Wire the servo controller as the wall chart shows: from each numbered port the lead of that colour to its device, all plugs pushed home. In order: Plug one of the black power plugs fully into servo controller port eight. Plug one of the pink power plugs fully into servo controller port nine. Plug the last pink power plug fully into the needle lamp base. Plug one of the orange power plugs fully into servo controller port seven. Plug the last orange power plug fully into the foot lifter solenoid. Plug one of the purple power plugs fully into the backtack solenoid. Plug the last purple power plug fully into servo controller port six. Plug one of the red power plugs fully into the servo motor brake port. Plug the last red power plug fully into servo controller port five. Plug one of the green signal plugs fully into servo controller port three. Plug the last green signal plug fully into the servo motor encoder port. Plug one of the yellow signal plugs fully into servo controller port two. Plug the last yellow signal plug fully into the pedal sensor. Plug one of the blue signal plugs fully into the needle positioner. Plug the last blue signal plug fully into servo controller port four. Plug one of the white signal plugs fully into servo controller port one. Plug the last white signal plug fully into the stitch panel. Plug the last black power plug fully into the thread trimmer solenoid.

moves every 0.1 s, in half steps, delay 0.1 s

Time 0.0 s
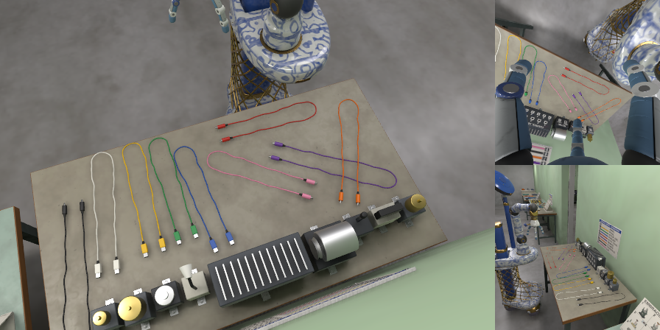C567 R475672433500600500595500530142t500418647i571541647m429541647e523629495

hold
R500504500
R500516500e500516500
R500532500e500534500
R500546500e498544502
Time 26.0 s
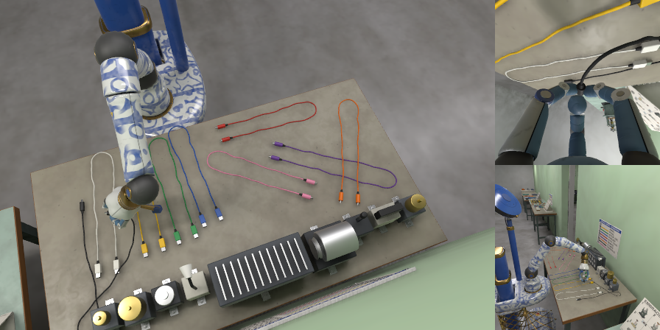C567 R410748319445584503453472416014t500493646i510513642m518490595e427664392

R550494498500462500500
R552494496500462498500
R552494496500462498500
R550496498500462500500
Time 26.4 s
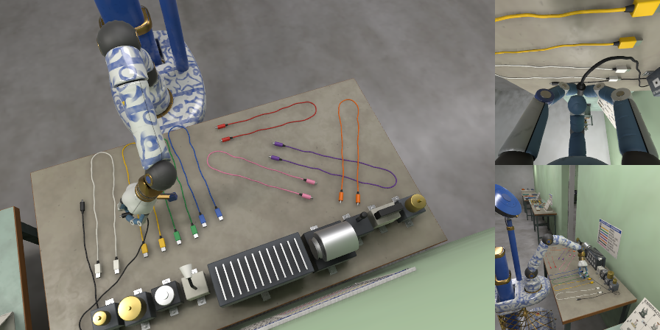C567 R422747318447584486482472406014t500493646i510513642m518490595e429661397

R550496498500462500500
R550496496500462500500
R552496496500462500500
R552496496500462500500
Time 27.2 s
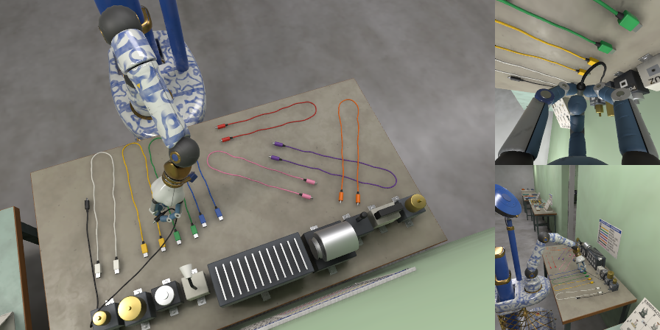C567 R443745316462584461532473409014t500492646i510513642m518490595e429658405

R550498496500462500500
R552496496500462500500
R552496496500462498500
R552498496500462498500
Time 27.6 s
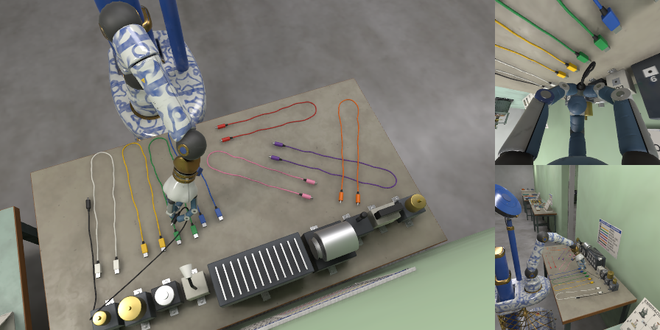C567 R456745315476583450559472424014t500492646i510513642m518490595e429657407

R552498496500462500500
R554498496500462500500
R552498496500462498500
R552498494500462498500
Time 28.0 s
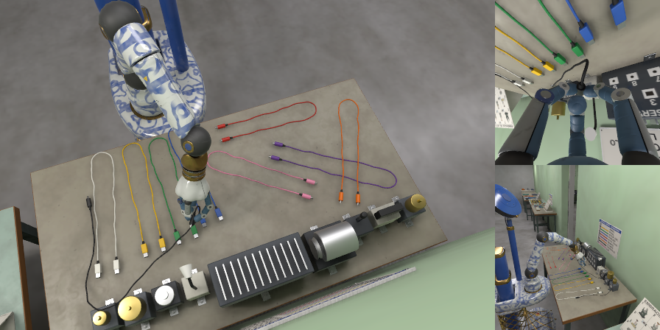C567 R468744314491583446578472444014t500492646i510513642m518490595e429657407

R554498492500460500500
R554500492500460500500
R554502492500462498500
R555500488500462498500
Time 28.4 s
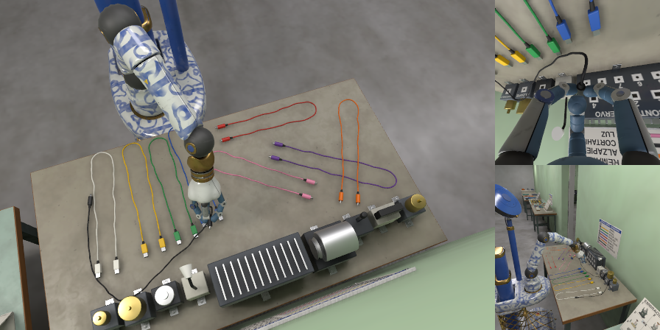C567 R480744313506584445591472468014t500492646i510513642m518490595e429658405

R553500484498464500500
R539502485500474500500
R525504486500484498500
hold
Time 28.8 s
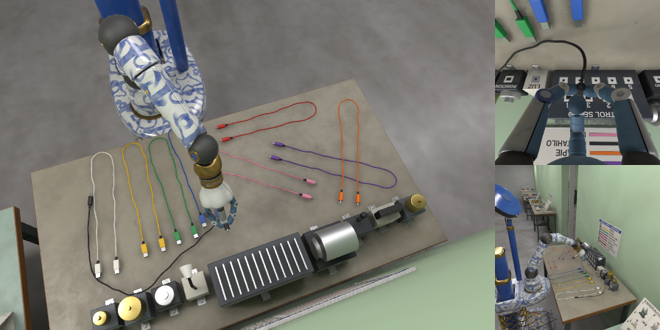C567 R491744310519584449596472491014t500492646i510513642m518490595e429660399

hold
hold
hold
B500499500
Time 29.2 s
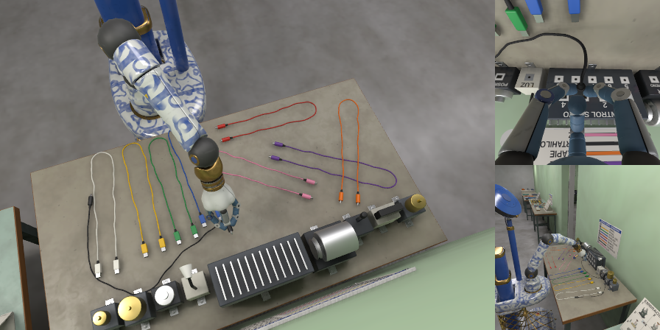C567 R492745309522583449596471494014t500492646i510513642m518490595e429661397

B501496500
B503493500
B503494500
hold
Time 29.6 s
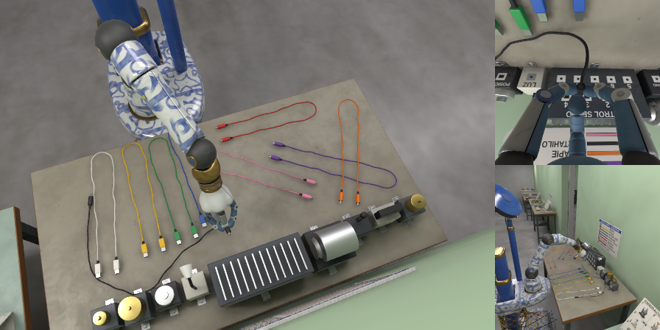C567 R490745307522583449596471494014t500492646i510513642m518490595e428661396

R502498502
hold
hold
hold
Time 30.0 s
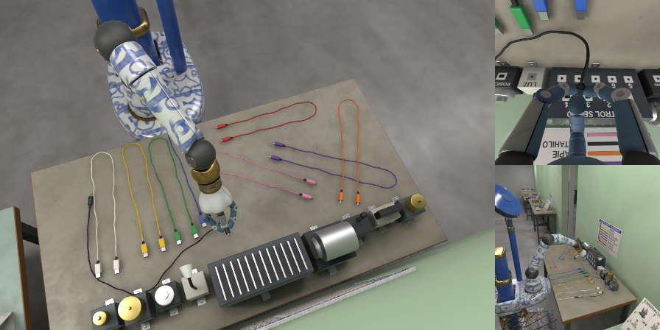C567 R490745307522583449596471494014t500492646i510513642m518490595e427661396

R500502498
R505520492498504500500
R509540483498506500500
R512554475496506498500
R512558471496506498500
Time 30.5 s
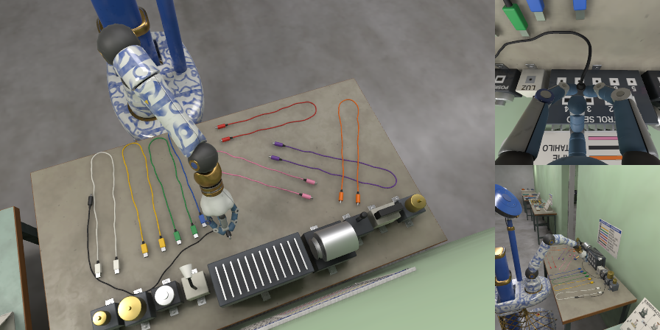C567 R491749305520583448595471492014t500492646i510513642m518490595e429662393

R514552469
R512538467498502500500
R508522471
R508510477
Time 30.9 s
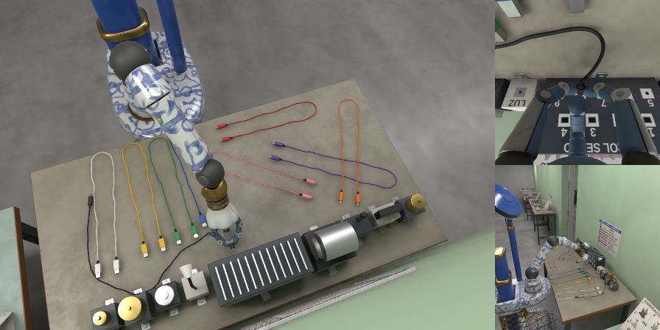C567 R494760299519582446595471489014t500492646i510513642m518490595e435668386

R505502484
R503498490
hold
hold
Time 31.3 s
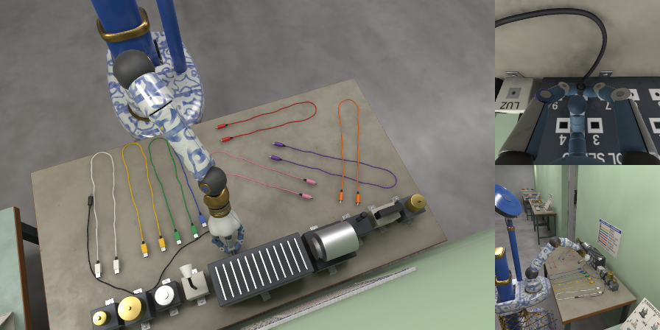C567 R495761295519582446595471489014t500492646i510513642m518490595e437670384

R500500500
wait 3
R500498500
R500498496
R502498494
R504498494
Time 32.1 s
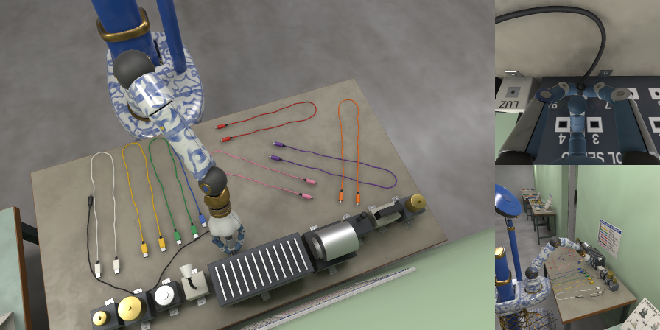C567 R495761295519582445595471490014t500492646i510513642m518490595e437671383

R504498494
R505500490
R507500485
hold
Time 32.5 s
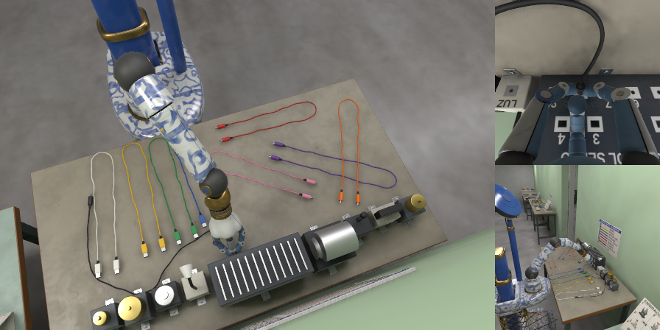C567 R496761293519582446595471490014t500492646i511512642m518490595e437672382

hold
hold
Rt500485501i514507499
Rt500481501i516506501
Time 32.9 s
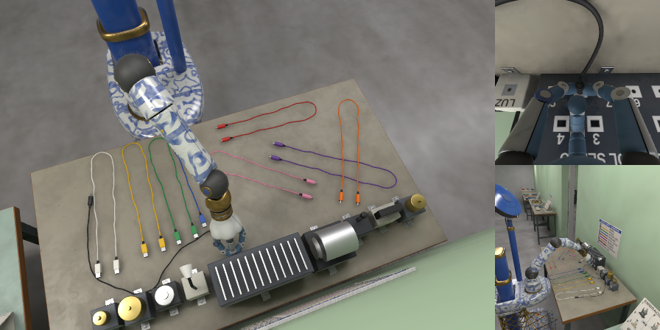C567 R496760293519582446595471489014t500491646i512511642m518490595e437672382

Rt500481500i518506501
Rt500498497i512505503
Rt500511496i502501504
Rt500514496i497499503
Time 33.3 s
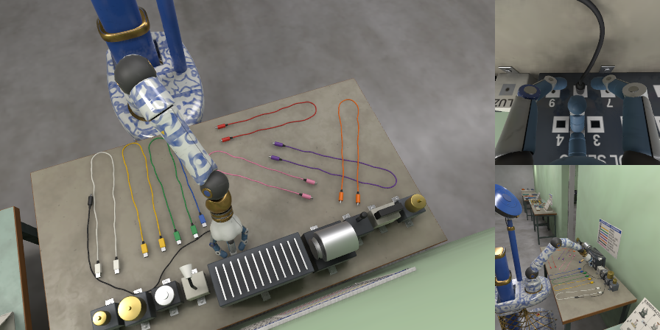C567 R497761292519582445595471490038t500473646i529516643m518490595e437672381

Rt500510498i495497502
Ri496498501
hold
hold
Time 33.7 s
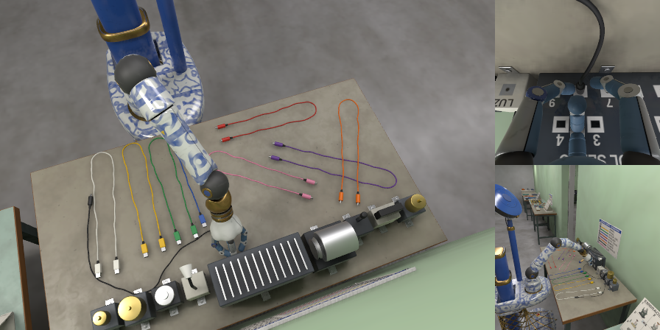C567 R497761292519582445595471490026t500488642i526515646m518490595e437672381

R497498508504500500500i499499500
R495498518506498502500
R494496521506498502500
R495496518
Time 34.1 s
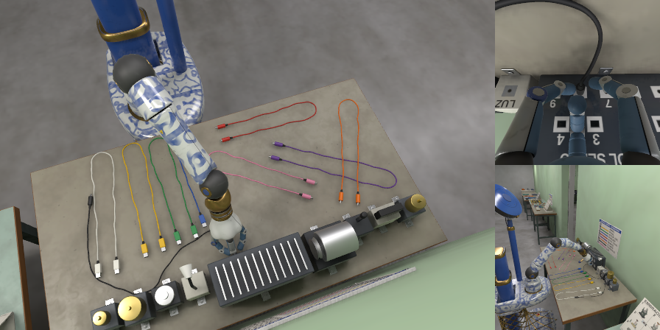C567 R496760293519582447595471489025t500488642i525514646m518490595e436672382

R497498512
hold
R500500500
hold
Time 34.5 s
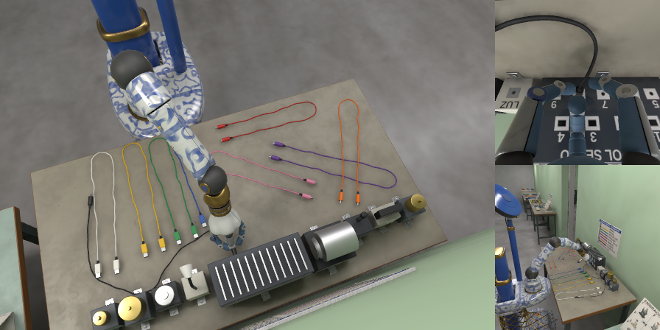C567 R496760296519584449595472489025t500488642i524514646m518490595e435670383

Rt500507500i491495500
Ri483490497
Ri483490496
Rt500505497i482490494
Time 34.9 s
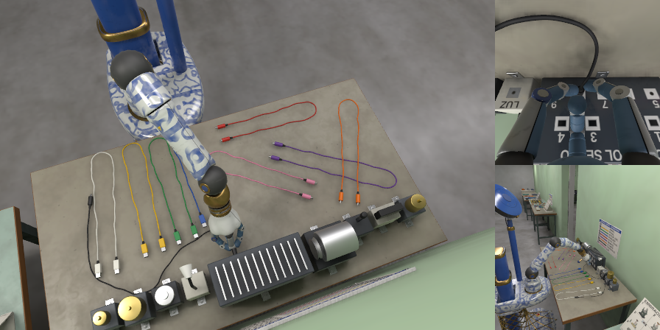C567 R496760296519584449595472489016t500493643i517510646m518490595e435670383

Rt500508493i481489492
Rt500507493i481489490
Rt500507493
Rt500509492
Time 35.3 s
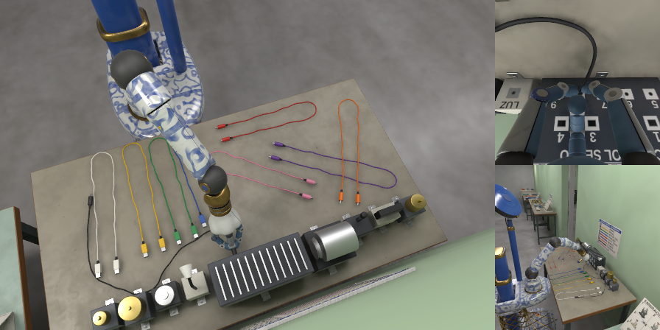C567 R496760297519584449595472489011t500493641i511507647m518490595e435670383

Rt500512490
Rt500515488
R500500496500500500500
hold
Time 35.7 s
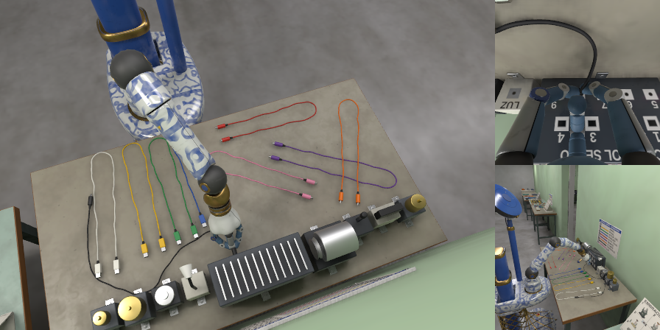C567 R495760297519584449595472489009t500495638i510508646m518490595e435670383

hold
R501502492
R501506490
R505506486t500499505
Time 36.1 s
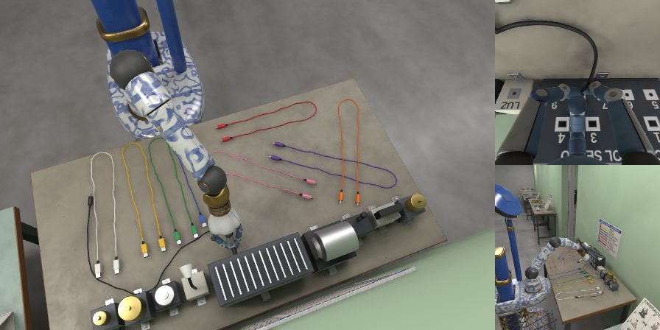C567 R495760297519584449595472490009t500497637i510508647m518490595e435670383

R509502485t500495509
R505500490
R503498492t500493507
R504502494
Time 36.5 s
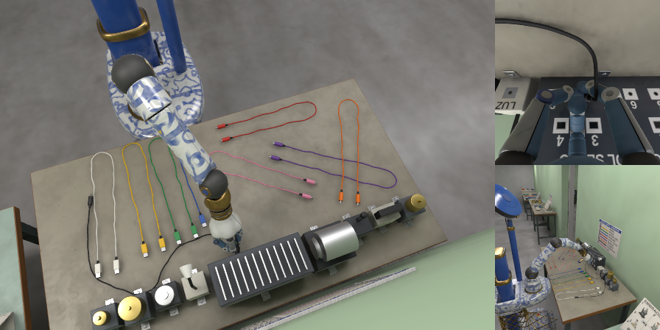C567 R496761294519584449595472489006t500502637i510502646m518490595e436672381

R504502496
hold
hold
Rt500494504
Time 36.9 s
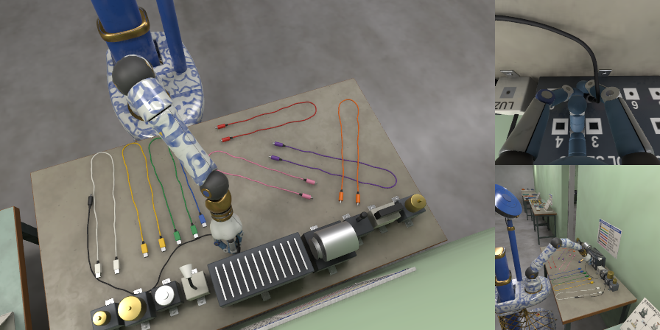C567 R497761294519584449595472489005t500502637i510501646m518490595e436672381

hold
hold
Rt500482505i511511500
Rt500479505i510511499
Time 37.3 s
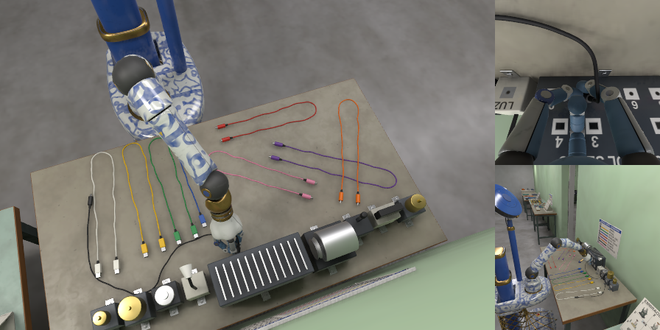C567 R497761294519584449595472489005t500500637i510501646m518490595e436672381

Ri512512500
Ri514509501
hold
hold
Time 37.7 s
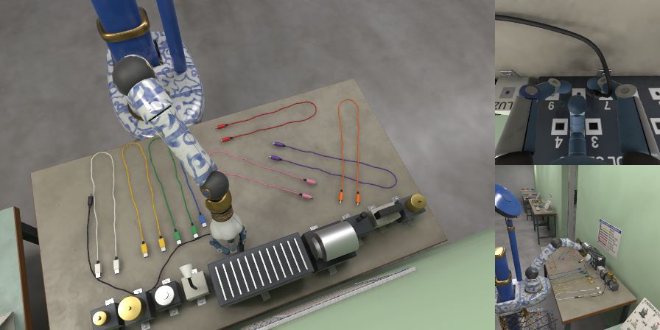C567 R497761294519584449595472489030t500480642i525514646m518490595e436673381

hold
hold
hold
R498490504
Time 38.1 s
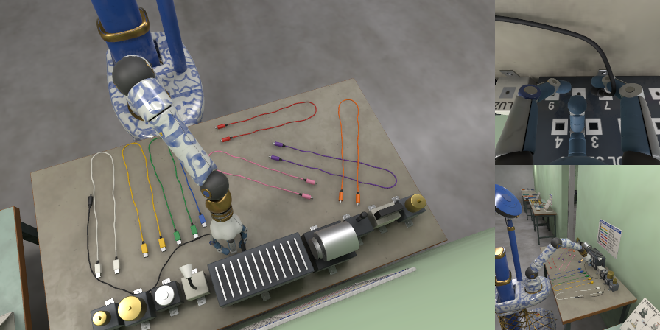C567 R497761294519584449595472489033t500480642i529517646m518490595e436673381

R497480508
R491466519
R488454531
R482448550
